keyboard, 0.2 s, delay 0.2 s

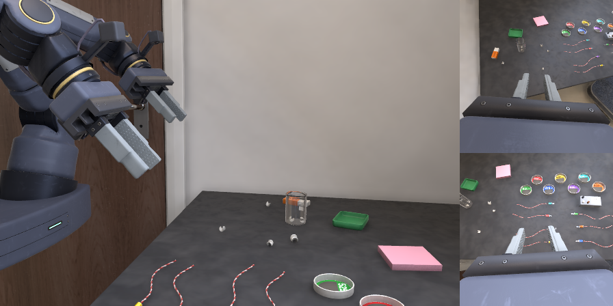R -112 107 549, 66 75 -8, -12 0 -99, 45. L -114 73 895, 65 67 -35, -47 0 -88, 29. Camera 291, 0 17 99, 100 -1 0

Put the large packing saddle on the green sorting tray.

R> d1
